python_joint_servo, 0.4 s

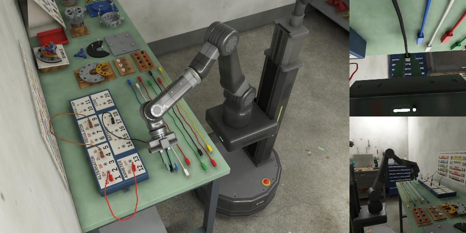R joints -18 31 75 47 68 89, 543 265 47, -3 70 -71, -100 -4 0, 11. Torso joints 275. Base. Camera 826 958 1146, -27 -62 -74, -91 42 -1
arm.servo_j([-0.306, 0.540, 1.310, 0.824, 1.184, 1.551])
arm.gripper.move(0.011)
torso.move(0.275)
base.move(0.000, 0.000, 0.000)

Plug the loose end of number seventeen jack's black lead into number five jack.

arm.servo_j([-0.385, 0.461, 1.083, 0.538, 1.377, 1.601])
arm.gripper.move(0.000)
